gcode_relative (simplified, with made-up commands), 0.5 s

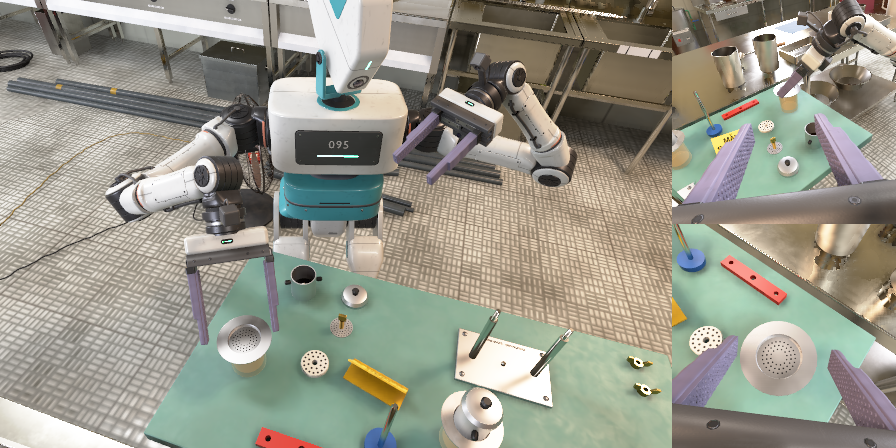R 586 -186 101, 64 12 -76, 19 -98 0, 104. L 359 125 277, 57 -72 -40, -78 -63 2, 70. Base. Camera 951 -73 699, -72 7 -69, 5 100 5

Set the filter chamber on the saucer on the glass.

T1 G91 G1 X-3.1 Y-93.3 Z24.3 A0.4 B0.3 C-13.5 S103.9
T2 G91 G1 X31.1 Y-96.3 Z-94.5 A11.5 B8.4 C-1.7 S69.8
